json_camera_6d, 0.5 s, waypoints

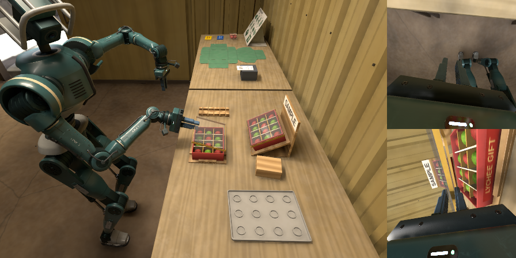R 13 -17 1046, 97 23 6, -22 77 60, 17. L -168 -241 1287, 3 79 62, -25 60 -76, 20. Base. Camera 746, -4 -78 -62
{"right": {"position": [0.013, -0.017, 1.046], "rotation": [-0.093, 0.599, -0.795, -0.224, 0.766, 0.603], "gripper": 0.017}, "left": {"position": [-0.168, -0.241, 1.287], "rotation": [0.968, 0.129, -0.215, -0.249, 0.604, -0.757], "gripper": 0.020}, "base": [0.000, 0.000, 0.000]}

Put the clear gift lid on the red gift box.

{"right": {"position": [0.014, -0.006, 1.049], "rotation": [-0.084, 0.599, -0.796, -0.224, 0.767, 0.601], "gripper": 0.010}, "left": {"position": [-0.168, -0.241, 1.287], "rotation": [0.968, 0.129, -0.215, -0.249, 0.604, -0.757], "gripper": 0.020}, "base": [0.000, 0.000, 0.000]}
